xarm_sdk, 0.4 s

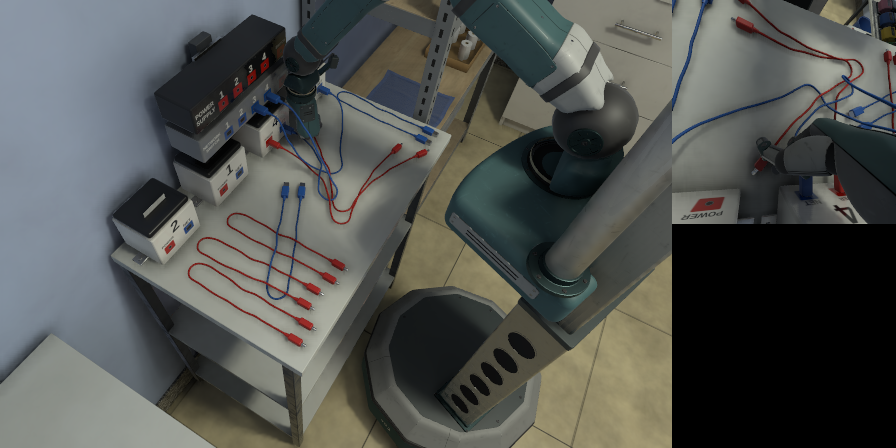R 588 175 22, 61 -15 -78, -74 23 -63, 0, tips 59 54 110, 21 45 119, 5 40 64. Base. Camera -109 656 841, 42 -38 -82, -61 -79 5
arm.set_servo_cartesian([587.8, 174.8, 21.9, -141.0, 1.5, -105.8])
arm.set_gripper_position(0)
arm.move_thumb(59.0, 54.4, 110.0)
arm.move_index(20.6, 44.7, 119.2)
arm.move_middle(5.3, 40.4, 64.4)
base.move(0.0, 0.0, 0.0)

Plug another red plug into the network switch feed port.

arm.set_servo_cartesian([594.3, 173.7, 9.0, -140.1, 1.9, -106.0])
arm.move_thumb(58.9, 54.7, 109.9)
arm.move_index(20.6, 44.9, 119.3)
arm.move_middle(5.4, 40.3, 64.4)
base.move(-0.1, 0.0, 0.0)
